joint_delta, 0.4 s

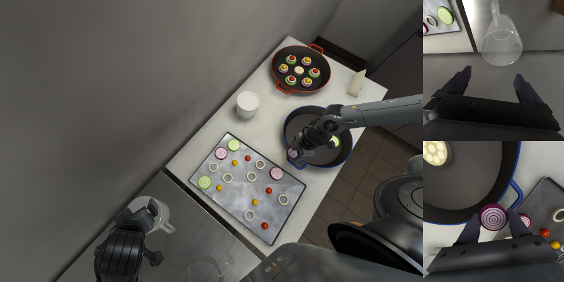R joints 50 88 -107 109 -35 -17 45, 209 -488 1079, 0 0 -100, -85 53 1, 60. L joints -19 -9 -7 144 -48 -105 46, 335 144 1291, 42 0 -91, 0 100 0, 94. Torso joints 786. Base. Head -35 69. Camera 206 -32 1894, 30 -21 -93, -57 -82 0

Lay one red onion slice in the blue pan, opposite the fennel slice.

R516472542325461629414497 B500500500 E501500
